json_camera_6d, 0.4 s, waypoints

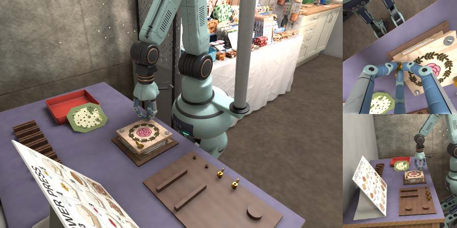R -95 6 890, -2 84 55, -31 51 -80, 9, tips 0 -15 146, 10 5 145, -11 6 145. Base. Camera 560, 1 -84 -54
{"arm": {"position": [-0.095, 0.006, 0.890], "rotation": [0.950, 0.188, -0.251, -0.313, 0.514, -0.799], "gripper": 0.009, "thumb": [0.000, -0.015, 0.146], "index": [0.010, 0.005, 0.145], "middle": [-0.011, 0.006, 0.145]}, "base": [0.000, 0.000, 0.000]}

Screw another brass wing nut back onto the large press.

{"arm": {"position": [-0.095, 0.005, 0.894], "rotation": [0.949, 0.188, -0.252, -0.313, 0.514, -0.799], "gripper": 0.000, "thumb": [0.000, -0.007, 0.142], "index": [0.004, 0.000, 0.141], "middle": [-0.004, -0.001, 0.141]}, "base": [0.000, 0.000, 0.000]}
